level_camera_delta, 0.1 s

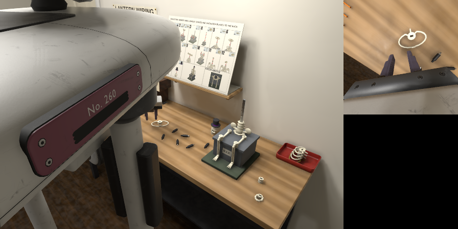R -115 612 1045, -2 97 26, 100 0 10, 34. Base. Camera 1482, -1 50 87, 100 2 0

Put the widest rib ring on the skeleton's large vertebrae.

R528524530500499500500 B500500500
